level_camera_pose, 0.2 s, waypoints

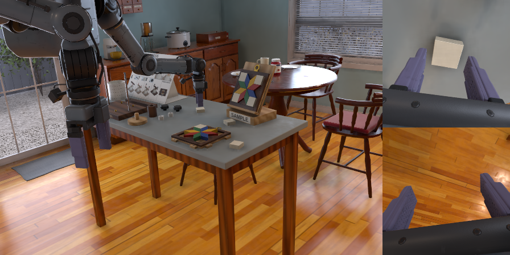R -244 327 783, 0 100 0, 28 0 96, 94. L 9 556 1946, -1 100 0, -12 0 99, 56. Base. Camera 607, -2 34 94, 100 7 0
R439582446500600500528500596094 L502639736499600500488500599056 B500500500

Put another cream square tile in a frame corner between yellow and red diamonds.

L502640736500600500488500599056
